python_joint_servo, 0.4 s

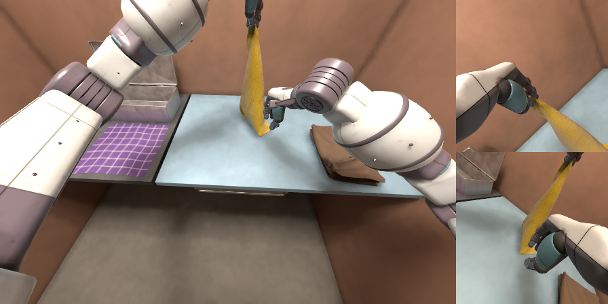R joints 79 47 -46 128 39 -88 51, 682 -134 1055, 18 3 -98, 97 17 18, 31, tips 22 32 154, 30 84 155, 6 83 154. L joints 109 21 -55 87 42 -71 36, 920 -49 1295, 40 -14 -90, -85 31 -43, 0, tips 21 -55 151, 33 -67 154, 6 -66 153. Torso joints 452. Base. Head 3 49. Camera 208 4 1406, 66 3 -75, 5 -100 0
right.servo_j([1.372, 0.817, -0.804, 2.242, 0.681, -1.531, 0.884])
right.gripper.move(0.031)
right.move_thumb(0.022, 0.032, 0.154)
right.move_index(0.030, 0.084, 0.155)
right.move_middle(0.006, 0.083, 0.154)
left.servo_j([1.901, 0.359, -0.957, 1.512, 0.734, -1.247, 0.631])
left.gripper.move(0.000)
left.move_thumb(0.021, -0.055, 0.151)
left.move_index(0.033, -0.067, 0.154)
left.move_middle(0.006, -0.066, 0.153)
torso.move(0.452)
base.move(0.000, 0.000, 0.000)
head.move(0.048, 0.851)

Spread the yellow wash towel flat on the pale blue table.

right.move_thumb(0.021, 0.033, 0.153)
right.move_index(0.030, 0.083, 0.155)
right.move_middle(0.006, 0.084, 0.155)
left.servo_j([1.895, 0.402, -0.914, 1.521, 0.856, -1.188, 0.499])
left.move_thumb(0.026, -0.086, 0.134)
left.move_index(0.028, -0.043, 0.142)
left.move_middle(0.007, -0.056, 0.149)
